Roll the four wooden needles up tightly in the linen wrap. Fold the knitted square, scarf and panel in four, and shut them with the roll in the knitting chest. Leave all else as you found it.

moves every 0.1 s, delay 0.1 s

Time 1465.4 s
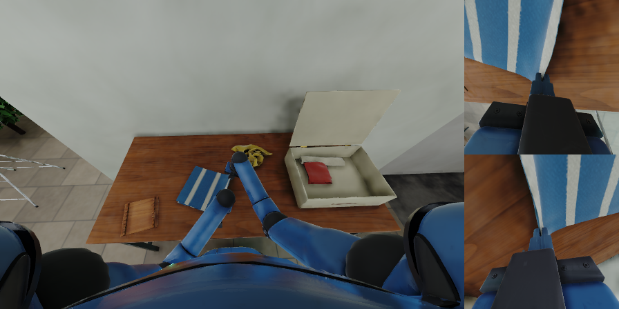C554 R499708358480597511407478528004e541647277 L484708311480597511593522472004e448654241

R512513496498500501500 L512513496497501500500
R511512496498501501500 L511512496498500500500
R509510496 L510510497498500501500
R508508497499500500500 L508507498
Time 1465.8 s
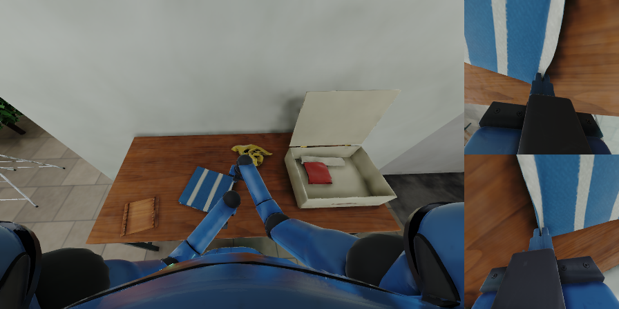C554 R504714356479597508407478529004e543647277 L489713309479598508593522471004e450654243

R507505498 L506505498
R504503499 L504503498
R501501499
hold
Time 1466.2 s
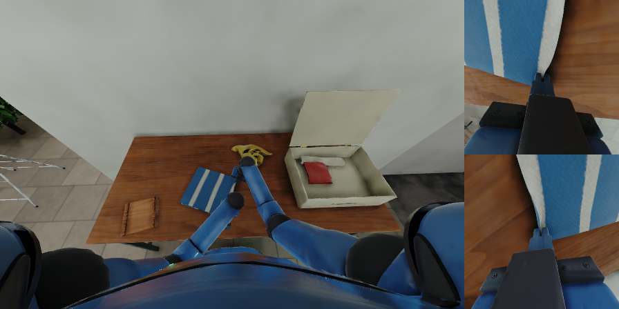C554 R507716356479597507407478529004e544648276 L492716309478597507593523471004e452654245

hold
hold
R502500500499500498510 L501500500499500498510
R503499499498500495522 L503499499498500495522
R504499498497500492500 L504499499498500491500
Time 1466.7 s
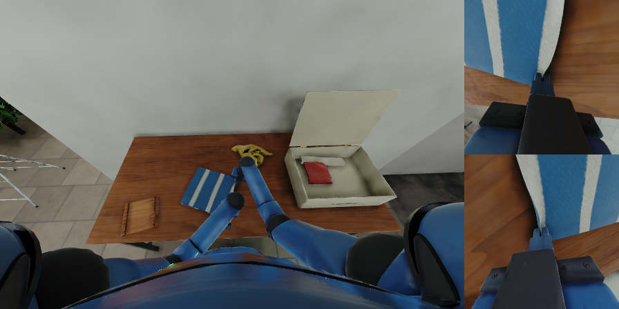C554 R507716355481598506407480529004e543647277 L492716309481598506593520471004e451654245

R505500498496500490526 L505500498497500489526
R505500499496500488500 L505501498496500489500
R504501499497500489500 L504501499497500490500
R506501498498500493500 L506501498498500493500
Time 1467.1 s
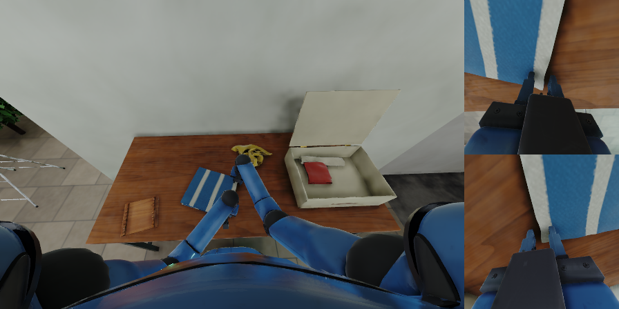C554 R509716355496600501405496530030e540645281 L494716308496600501595504470030e449654243

R509501497 L509501497
R511501496 L511501496
R512501496 L512500496
R510500497 L510500497
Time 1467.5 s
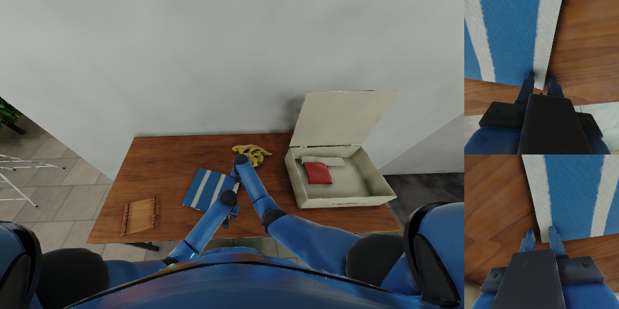C554 R513716353500600500405500530030e541646279 L498716307500600500595500470030e450654243

R507500498 L507500498
R505498498 L505498499
R503494499500500500508 L503494499500500500508
R502488499 L501487499
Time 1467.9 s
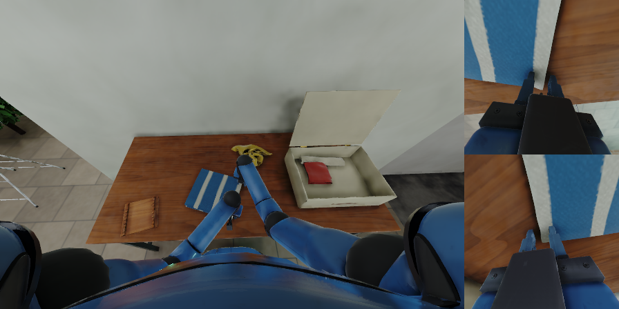C554 R516716353500600500405500530030e542647278 L501716306500600500595500470030e450654244

R501483500 L500483500
R500488500 L500488500
hold
hold
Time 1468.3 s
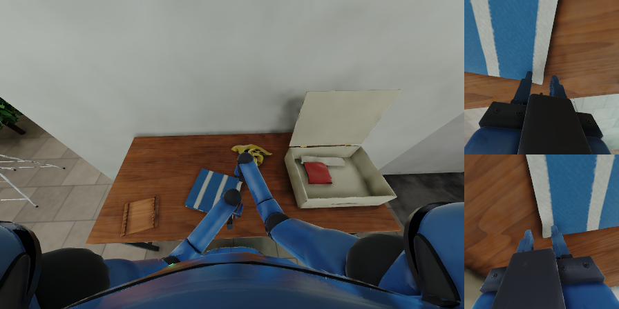C554 R516711352500600500405500530038e542647277 L501710306500600500595500470038e450654244

hold
R500499500
hold
hold
